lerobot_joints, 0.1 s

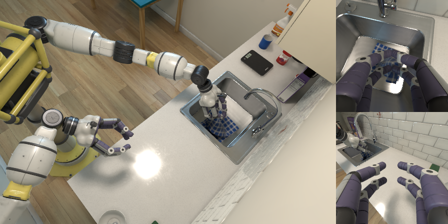R joints 96 37 -86 132 -146 87 -4, 737 -111 1153, 89 15 -42, 17 -99 0, 37, tips 29 -31 234, 29 31 234, -29 31 234, -29 -31 234. L joints 84 8 -49 20 55 -59 81, 1197 309 956, 59 -16 -79, -26 -96 -1, 0, tips 29 8 234, 29 -10 235, -29 -13 233, -29 11 232. Torso joints 605. Camera 961 -421 2160, -6 47 -88, 96 28 8
{"right_j1.pos": 95.9, "right_j2.pos": 37.1, "right_j3.pos": -85.8, "right_j4.pos": 132.5, "right_j5.pos": -146.1, "right_j6.pos": 87.4, "right_j7.pos": -4.2, "right_grip.pos": 18, "right_thumb_x.pos": 29.5, "right_thumb_y.pos": -31.2, "right_thumb_z.pos": 234.5, "right_index_x.pos": 29.5, "right_index_y.pos": 31.0, "right_index_z.pos": 234.2, "right_middle_x.pos": -29.5, "right_middle_y.pos": 31.3, "right_middle_z.pos": 234.4, "right_ring_x.pos": -29.5, "right_ring_y.pos": -31.2, "right_ring_z.pos": 234.3, "left_j1.pos": 83.7, "left_j2.pos": 7.8, "left_j3.pos": -49.4, "left_j4.pos": 20.3, "left_j5.pos": 55.3, "left_j6.pos": -59.3, "left_j7.pos": 81.3, "left_grip.pos": 0, "left_thumb_x.pos": 29.5, "left_thumb_y.pos": 8.0, "left_thumb_z.pos": 234.1, "left_index_x.pos": 29.5, "left_index_y.pos": -9.9, "left_index_z.pos": 234.7, "left_middle_x.pos": -29.5, "left_middle_y.pos": -13.0, "left_middle_z.pos": 232.5, "left_ring_x.pos": -29.5, "left_ring_y.pos": 10.9, "left_ring_z.pos": 232.1, "t1.pos": 605.2}

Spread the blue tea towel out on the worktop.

{"right_j1.pos": 95.8, "right_j2.pos": 37.2, "right_j3.pos": -85.8, "right_j4.pos": 132.5, "right_j5.pos": -146.1, "right_j6.pos": 87.4, "right_j7.pos": -4.2, "right_grip.pos": 18, "right_thumb_x.pos": 29.5, "right_thumb_y.pos": -31.2, "right_thumb_z.pos": 234.4, "right_index_x.pos": 29.5, "right_index_y.pos": 31.1, "right_index_z.pos": 234.2, "right_middle_x.pos": -29.5, "right_middle_y.pos": 31.0, "right_middle_z.pos": 234.3, "right_ring_x.pos": -29.5, "right_ring_y.pos": -30.9, "right_ring_z.pos": 234.2, "left_j1.pos": 83.4, "left_j2.pos": 8.9, "left_j3.pos": -49.5, "left_j4.pos": 23.3, "left_j5.pos": 54.6, "left_j6.pos": -60.3, "left_j7.pos": 82.9, "left_grip.pos": 0, "left_thumb_x.pos": 29.5, "left_thumb_y.pos": -28.7, "left_thumb_z.pos": 211.9, "left_index_x.pos": 29.5, "left_index_y.pos": 43.6, "left_index_z.pos": 199.3, "left_middle_x.pos": -29.5, "left_middle_y.pos": 34.5, "left_middle_z.pos": 202.8, "left_ring_x.pos": -29.5, "left_ring_y.pos": -35.6, "left_ring_z.pos": 202.4, "t1.pos": 605.2}
